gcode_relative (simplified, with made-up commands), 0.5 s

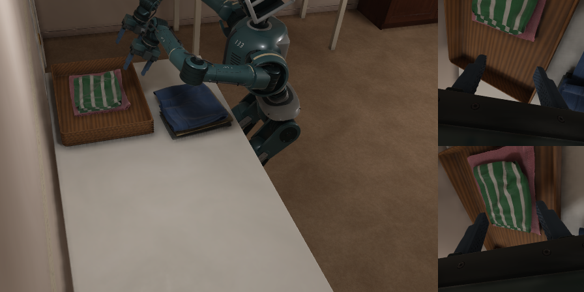R 557 -189 987, 48 6 -87, -87 -10 -49, 70. L 535 13 985, 47 6 -88, -87 -10 -47, 70. Base. Camera 617 1720 2097, -20 -72 -66, -98 20 7

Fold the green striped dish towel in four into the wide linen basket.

T1 G91 G1 X-14.2 Y14.1 Z40.8 A0.0 B-1.3 C0.0 S70.2
T2 G91 G1 X-13.9 Y14.4 Z41.3 A-0.3 B-1.2 C0.0 S69.8
